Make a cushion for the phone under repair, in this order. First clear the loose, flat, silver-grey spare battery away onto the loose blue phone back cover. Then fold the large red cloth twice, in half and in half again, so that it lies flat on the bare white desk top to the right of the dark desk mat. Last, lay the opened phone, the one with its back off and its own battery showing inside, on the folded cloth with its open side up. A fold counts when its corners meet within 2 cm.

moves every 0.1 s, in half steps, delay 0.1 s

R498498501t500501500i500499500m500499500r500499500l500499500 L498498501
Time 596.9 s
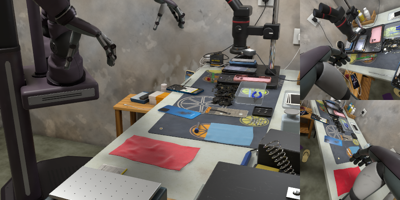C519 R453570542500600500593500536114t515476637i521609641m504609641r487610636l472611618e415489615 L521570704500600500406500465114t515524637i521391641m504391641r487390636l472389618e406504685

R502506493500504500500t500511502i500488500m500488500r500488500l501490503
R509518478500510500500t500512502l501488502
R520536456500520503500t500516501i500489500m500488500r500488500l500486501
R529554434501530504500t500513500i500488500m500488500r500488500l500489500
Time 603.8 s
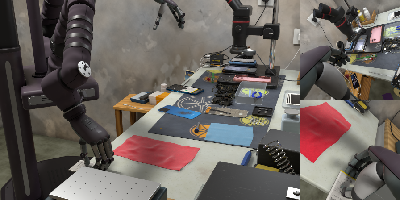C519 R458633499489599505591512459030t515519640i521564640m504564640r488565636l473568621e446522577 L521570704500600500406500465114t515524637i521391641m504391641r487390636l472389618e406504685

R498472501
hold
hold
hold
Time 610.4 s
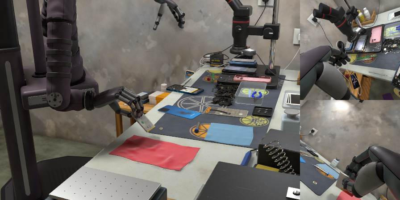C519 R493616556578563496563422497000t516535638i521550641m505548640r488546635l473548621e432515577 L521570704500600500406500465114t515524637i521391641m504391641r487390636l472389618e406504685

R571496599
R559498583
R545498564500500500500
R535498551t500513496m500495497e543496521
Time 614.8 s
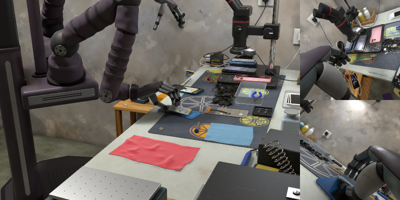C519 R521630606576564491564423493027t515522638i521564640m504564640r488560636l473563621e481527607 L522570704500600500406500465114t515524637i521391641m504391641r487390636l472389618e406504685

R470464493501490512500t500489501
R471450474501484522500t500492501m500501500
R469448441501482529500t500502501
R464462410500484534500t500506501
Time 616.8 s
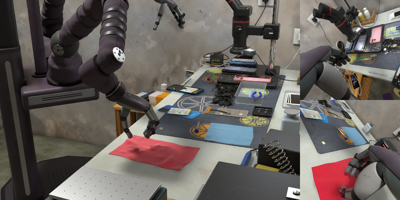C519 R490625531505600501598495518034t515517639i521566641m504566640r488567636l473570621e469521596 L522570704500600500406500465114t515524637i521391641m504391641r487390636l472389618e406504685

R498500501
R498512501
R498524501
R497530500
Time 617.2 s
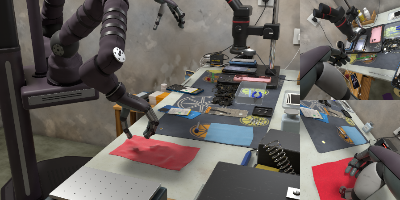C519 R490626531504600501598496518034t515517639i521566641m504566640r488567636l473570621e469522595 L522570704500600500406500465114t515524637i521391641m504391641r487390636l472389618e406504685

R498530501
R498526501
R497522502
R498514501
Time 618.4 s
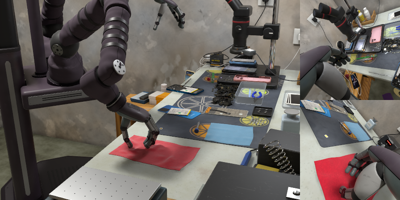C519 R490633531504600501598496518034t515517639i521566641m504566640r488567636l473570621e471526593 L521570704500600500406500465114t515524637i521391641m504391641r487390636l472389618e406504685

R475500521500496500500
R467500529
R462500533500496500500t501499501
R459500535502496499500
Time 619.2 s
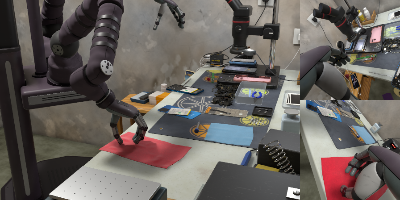C519 R480633539504600501597496522031t514520640i521566641m504566640r488567636l473570621e467520595 L521570704500600500406500465114t515524637i521391641m504391641r487390636l472389618e406504685

hold
Rt502496500
Rt502496500
Rt502496500
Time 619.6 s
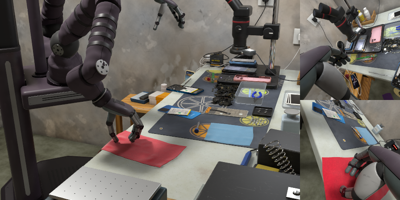C519 R477633542504600501597496523033t515518640i521566641m504566640r488567636l473570621e466519595 L521570704500600500406500465114t515524637i521391641m504391641r487390636l472389618e406504685

hold
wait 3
Le504514482
Le506528464
R497502502 Le509540451
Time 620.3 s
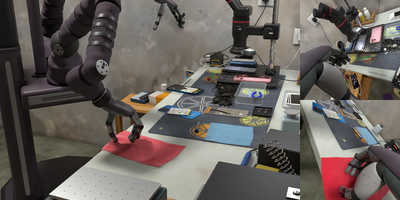C519 R477633542504600501597496523034t516517639i521566641m504566640r488567636l473570621e466519595 L521570704500600500406500465114t515524637i521391641m504391641r487390636l472389618e407506682

Rt500498501 Le512546449
Le513550451
Le516554451
Le517558453
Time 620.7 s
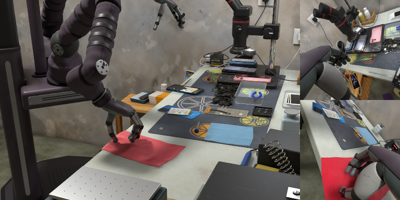C519 R477633542504600501597496523034t515517640i521566641m504566640r488567636l473570621e466519595 L521570704500600500406500465114t515524637i521391641m504391641r487390636l472389618e408512675

R495502504t500498500 Lt500496502i500505500m500505500r500505500l500504502e518558457
R489502505 L495504494499506498500t500489502i500512500m500512500r500512500l501510503
R482498509 L489510485499514496500i500512500m500512500r500512500
R486480508502498499500 L481518474498524491500t500487500i500512500m500512500r500512500l500512500
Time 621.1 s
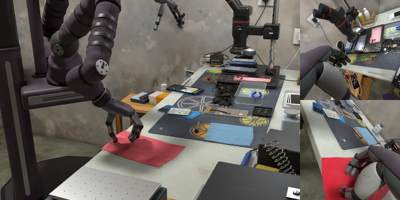C519 R476633542504600501597496523034t515518640i521566641m504566640r488567636l473570621e465518595 L521571703501600500406501467101t515516640i521400641m504400640r487399636l473397621e410521668

R498462504502496499500 L477524465497532490500t500487500i500512500m500512500r500512500l500510499
R524456495500488500500t500501500 L475530459496538488500t500488500i500512500m500512500r500512500l500510499
R548464487498476501500 L475532456498540487500t500488500i500512500m500512500r500512500l500511500
R569476479498466501500t500502500e533528501 L475532456498542487500t500488500i500512500m500512500r500512500l500512500
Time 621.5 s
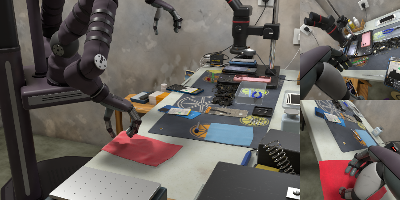C519 R476628542504600501596496526036t515516640i521566641m504566640r488567636l473570621e464515597 L518575697506600498402506483074t515502640i521414641m504413641r488413636l473409620e403516669

R579484476498462501500 L477532455498540487500t500490500i500512500m500512500r500512500l500512500
R582486477498458504500 L476532458496540488500t500493500i500511500m500511500r500511500l500512500
R585486477497458502500 L475534456495540486500t500495500i500505500m500505500r500505500l500505500
R585488477497458502500 L474532457495540486500t500496500i500503500m500504500r500503500l500504500
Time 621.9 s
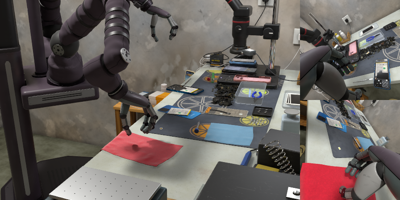C519 R490625538502600501588498548034t515517640i521566641m504566640r488567636l473570621e469521596 L515581689513599494401514509045t515489640i521429641m504429641r488428636l473425621e398506678

R584490476498458501500 L472532456495540486500t500504500i500503500e512446598
R582498477498458501500 L472532451496540488500t500494499i500508498m500505499
R578504478498460501500 L472534449495542486500t499500500i500501500m500501500r500501500
R566510481500466500500 L470534445495542486500t500489499i500503499m500502499
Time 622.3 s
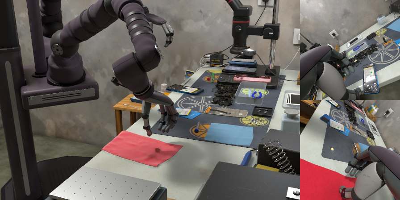C519 R506623534500600500572500570034t515517640i521566641m504566640r488567636l473570621e475532592 L511588680519597488408522533038t515487640i521435640m504433640r488431636l473429621e399495696

R549510486499474498500 L469532444494540485500t500499500i500496501m500498500
R527506493499486498500 L465532436494540485500e541502542
R510502497499494498500 L465534432492540486500e538512507
L462536421489540485500e536520481
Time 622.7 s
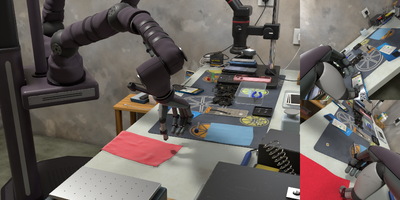C519 R516625531500600500558500582034t515517640i521566641m504566640r488567636l473570621e477543587 L505595667524595479424532556034t515482639i521433641m504433640r488432636l473429621e408493711

R498498501 L459540414487540485500e537524466
L456542406485536486500
L454540400485534486500
L453538398485530489500
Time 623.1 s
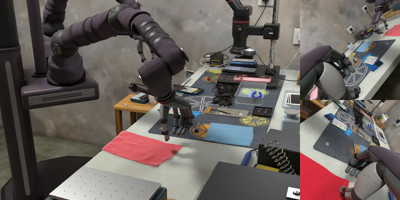C519 R516626531500600500558500582034t515517640i521566641m504566640r488567636l473570621e477543587 L499601652525591468440541569035t515483639i521433641m504433640r488432636l473429621e412496707

L451538397485528489500
L451536397483526490500
L450536395483524490500
L449534393484522492500
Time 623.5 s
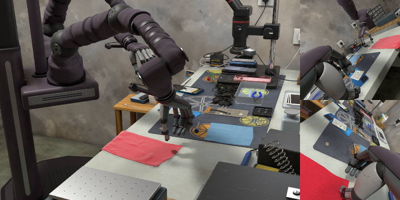C519 R516625531500600500558500582034t515517640i521566641m504566640r488567636l473570621e477543588 L489608630524585454458552574035t515483639i521433641m504433640r488432636l473429621e419504694

L449532393486518491500
L447530395487514492500
L447526395488512494500
L445524394489508495500
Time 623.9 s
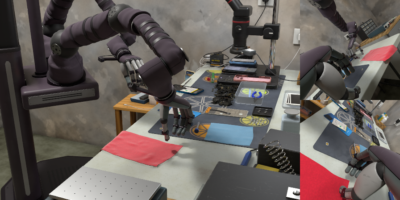C519 R516625531500600500558500582034t515517640i521566641m504566640r488567636l473570621e477542588 L480614610523580444469560573035t515483639i521433641m504433640r488432636l473429621e420512684

L445522394492506496500
L444522397492502496500
L448520399492500496500
L457516418
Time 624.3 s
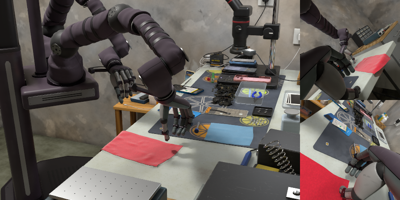C519 R516625531500600500558500582034t515517640i521566641m504566640r488567636l473570621e477542588 L471618590523576439473565571035t515483639i521433641m504433640r488432636l473429621e416518673

L465510439496500498500
L480504465
hold
hold
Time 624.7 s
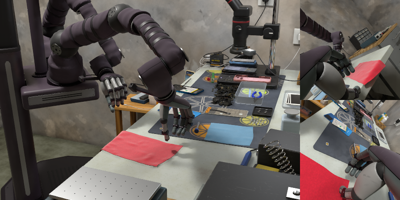C519 R516625531500600500558500582034t515517640i521566641m504566640r488567636l473570621e477542588 L465620579523575438473567570035t515483639i521433641m504433640r488432636l473429621e414521669

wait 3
L497498502
hold
L497496502
hold
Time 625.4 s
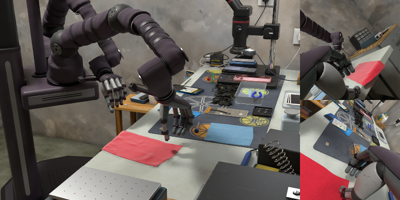C519 R516625531500600500558500582034t515517640i521566641m504566640r488567636l473570621e477542588 L465620579524575438474567570035t515483639i521433641m504433640r488432636l473429621e414521669

hold
hold
R503504498502494499500 L502506499496506501500
R505512494502488499500 L504514499491512502500
R507522492502484499500 L510526497487520502500
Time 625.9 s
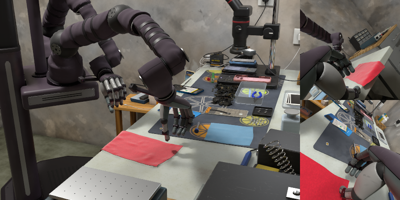C519 R517626530500600501555499583034t515517640i521566641m504566640r488567636l473570621e477545586 L465621579521573435476568569035t515483639i521433641m504433640r488432636l473429621e416523669

R504526495502486499500 L512532496484526505500
R503526498502490499500 L515536497481530504500e559574489
R499526498 L515538497479532505500
R498516501 L515540497479532505500
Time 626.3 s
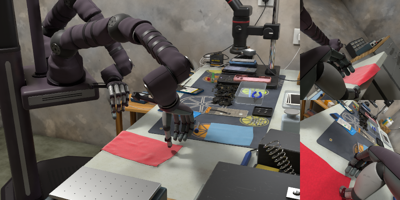C519 R518632529501600502549498587034t515517640i521566641m504566640r488567636l473570621e477551583 L467627578507566425486575565035t515483639i521433641m504433640r488432636l473429621e426535667

L515538497482530506500
L512532496484524505500
R498498501 L508524497487518502500
L504512499491510502500
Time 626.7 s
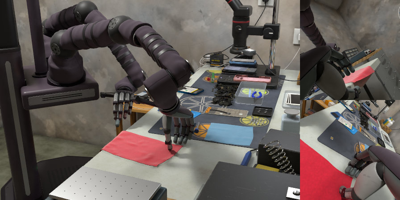C519 R518633529501600502549498587034t515517640i521566641m504566640r488567636l473570621e477552583 L469633576494558419493581559035t515483639i521433641m504433640r488432636l473429621e433547667

L500504500
hold
hold
hold
R498500501498500504500
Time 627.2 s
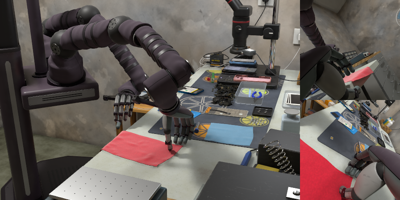C519 R518633529501600502549498587034t515517640i521566641m504566640r488567636l473570621e477552583 L469634576491556418494582557035t515483639i521433641m504433640r488432636l473429621e436551668

R500504503497500510500
R500508503497500512500
R500508503
R497510502
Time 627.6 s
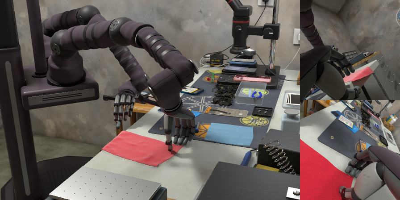C519 R518633529495600500549502587034t515517640i521566641m504566640r488567636l473570621e478553584 L469634576491556418494582557035t515483639i521433641m504433640r488432636l473429621e436551668

R496508501i500501500
Rm500501501
hold
Rt499500499
Ri500501501
hold
Ri500502501m500501502
R496506501t500504501i500496501m500496501r500495500l500495500
R496506498
